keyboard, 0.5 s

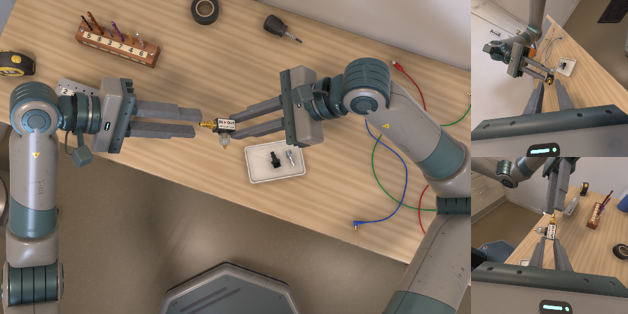R 14 853 185, -75 65 -10, -7 7 99, 21. L -72 814 182, 89 46 2, -36 73 -58, 30. Camera 1836, 1 99 15, 100 -1 0

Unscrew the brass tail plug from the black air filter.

R> x21 L> d18 f10
